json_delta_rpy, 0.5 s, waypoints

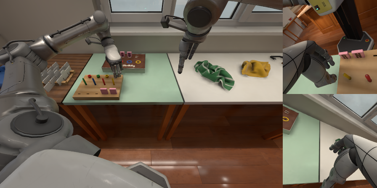R 559 54 247, 0 0 -100, 100 0 0, 104, tips 9 -10 133, 25 112 135, 7 113 135, -11 113 131. L 503 386 119, 0 0 -100, 53 85 0, 24, tips 15 -30 134, 26 -70 135, 7 -70 135, -11 -44 71. Base. Camera 126 37 485, 60 29 -74, 43 -90 0

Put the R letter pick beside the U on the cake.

{"right": {"rotation": {"roll": 0.0, "pitch": 0.1, "yaw": 0.0}}, "left": {"position": {"x": -76.5, "y": -24.0, "z": -19.7}, "rotation": {"roll": -0.1, "pitch": 0.1, "yaw": -32.6}, "thumb": {"thumb_x": 0.2, "thumb_y": -0.1, "thumb_z": 0.0}, "index": {"index_x": 0.0, "index_y": -0.1, "index_z": 0.0}, "middle": {"middle_x": 0.0, "middle_y": -0.1, "middle_z": 0.0}, "ring": {"ring_x": 0.0, "ring_y": 0.0, "ring_z": -0.5}}, "base": {"forward": 0.2, "left": 0.1, "turn_left": 0.0}}
